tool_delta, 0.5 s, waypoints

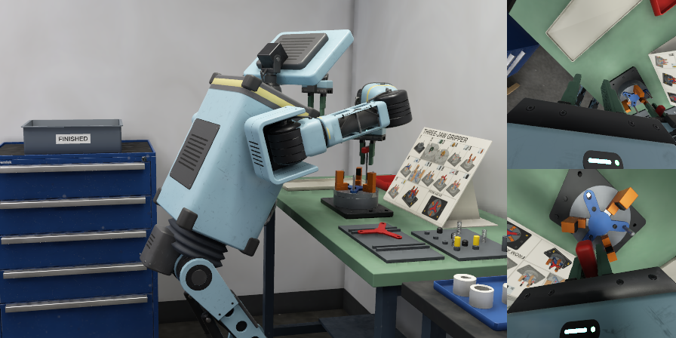R 386 320 2088, 0 100 -1, -89 0 46, 17. L 240 180 2375, 0 100 0, 78 0 -63, 38. Base. Camera 487, 0 17 99, 100 -1 0

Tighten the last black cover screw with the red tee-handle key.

R498499501499499635490 L500500500 B500500500
